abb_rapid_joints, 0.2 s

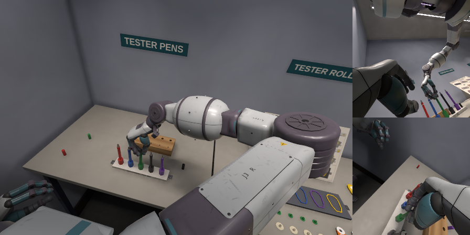R joints 123 46 -114 116 107 -46 -31, 575 -70 982, -1 -12 -99, -1 99 -12, 1, tips 22 47 153, 34 68 154, 9 69 154. L joints -35 9 16 137 147 -50 -123, 292 177 966, 78 -57 -26, -21 15 -97, 30, tips 22 -33 154, 30 -83 155, 6 -84 154. Torso joints 487. Base. Camera 74 -304 1598, 79 13 -60, 23 -97 8
T_ROB_R: MoveAbsJ [123.1,46.3,-113.7,115.7,106.7,-45.9,-31.2], vmax, fine, tool0;
T_ROB_R: g_MoveTo 0.8;
T_ROB_R: Set_thumb [21.8,47.5,152.5];
T_ROB_R: Set_index [34.3,68.0,154.2];
T_ROB_R: Set_middle [8.9,69.4,154.4];
T_ROB_L: MoveAbsJ [-35.5,9.1,15.9,137.2,146.8,-49.6,-123.0], vmax, fine, tool0;
T_ROB_L: g_MoveTo 29.6;
T_ROB_L: Set_thumb [21.6,-33.2,153.7];
T_ROB_L: Set_index [29.6,-82.9,154.5];
T_ROB_L: Set_middle [6.0,-83.5,154.4];
Set_torso [487.1];
Set_base [0.0,0.0,0.0];

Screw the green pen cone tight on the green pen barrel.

T_ROB_R: MoveAbsJ [127.2,47.4,-118.5,120.5,93.3,-39.4,-5.8], vmax, fine, tool0;
T_ROB_R: g_MoveTo 0.0;
T_ROB_R: Set_thumb [23.2,60.5,148.1];
T_ROB_R: Set_index [32.5,62.2,151.7];
T_ROB_R: Set_middle [8.0,61.8,150.8];
T_ROB_L: g_MoveTo 29.8;
T_ROB_L: Set_thumb [21.8,-33.2,153.7];
T_ROB_L: Set_index [29.6,-83.2,154.2];
T_ROB_L: Set_middle [5.6,-83.5,154.4];
Set_base [0.0,-0.1,0.0];
